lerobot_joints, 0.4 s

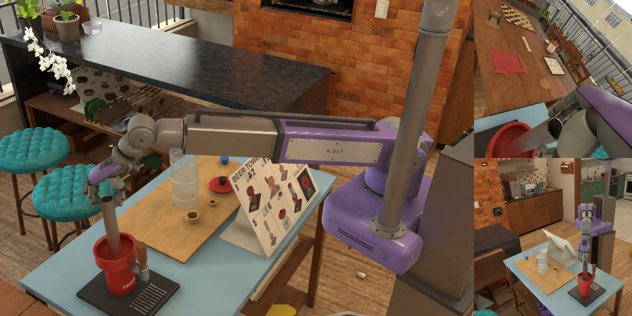R joints -55 98 206 -4 -62 5, 501 650 330, 0 -2 -100, 64 77 -1, 45, tips 15 17 122, 21 77 123, 4 77 123, -13 78 120, -27 79 107. Torso joints 712. Base. Camera -422 1083 1096, 60 -59 -54, -70 -72 1
{"j1.pos": -54.9, "j2.pos": 98.5, "j3.pos": 206.3, "j4.pos": -3.7, "j5.pos": -62.2, "j6.pos": 5.2, "grip.pos": 48, "thumb_x.pos": 14.7, "thumb_y.pos": 17.3, "thumb_z.pos": 121.7, "index_x.pos": 21.0, "index_y.pos": 77.1, "index_z.pos": 123.1, "middle_x.pos": 3.8, "middle_y.pos": 77.3, "middle_z.pos": 123.2, "ring_x.pos": -12.9, "ring_y.pos": 77.8, "ring_z.pos": 119.9, "little_x.pos": -27.4, "little_y.pos": 78.6, "little_z.pos": 106.6, "t1.pos": 711.8, "forward.pos": 0.0, "left.pos": 0.0, "turn_left.pos": 0.0}

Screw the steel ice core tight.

{"j1.pos": -48.5, "j2.pos": 98.0, "j3.pos": 244.0, "j4.pos": 27.0, "j5.pos": -72.4, "j6.pos": -48.3, "grip.pos": 47, "thumb_x.pos": 14.7, "thumb_y.pos": 18.3, "thumb_z.pos": 121.6, "index_x.pos": 21.0, "index_y.pos": 77.2, "index_z.pos": 123.1, "middle_x.pos": 4.3, "middle_y.pos": 77.1, "middle_z.pos": 123.1, "ring_x.pos": -12.9, "ring_y.pos": 77.9, "ring_z.pos": 119.0, "little_x.pos": -27.4, "little_y.pos": 78.8, "little_z.pos": 107.1, "t1.pos": 711.8, "forward.pos": -0.1, "left.pos": 0.0, "turn_left.pos": 0.0}
